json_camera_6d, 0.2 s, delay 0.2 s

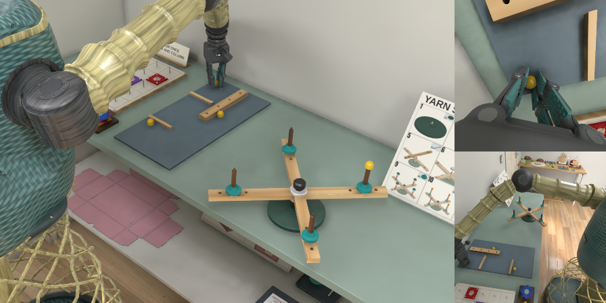R -41 -255 2140, -3 80 60, -95 16 -25, 18. Base. Camera 1109, 2 -80 -60
{"arm": {"position": [-0.041, -0.255, 2.140], "rotation": [0.299, 0.577, -0.760, -0.954, 0.159, -0.255], "gripper": 0.018}, "base": [0.000, 0.000, 0.000]}

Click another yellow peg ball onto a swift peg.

{"arm": {"position": [-0.038, -0.258, 2.126], "rotation": [0.299, 0.578, -0.759, -0.954, 0.160, -0.255], "gripper": 0.000}, "base": [0.000, 0.000, 0.000]}
